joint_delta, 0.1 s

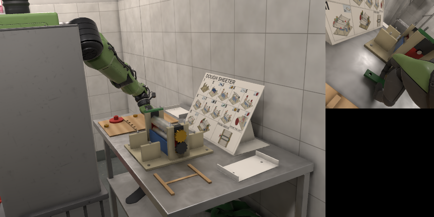R joints 49 32 14 -99 144, 413 -524 6, 0 0 -100, -100 -8 0, 6, tips 18 32 106, 18 61 108, 7 45 63, -10 43 56. Torso joints 813. Base. Camera -866 19 533, 87 -41 -28, -44 -90 -6

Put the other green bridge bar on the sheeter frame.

R502499493506501494t500503498i501494497m500499501r500500500 T527 B500500500
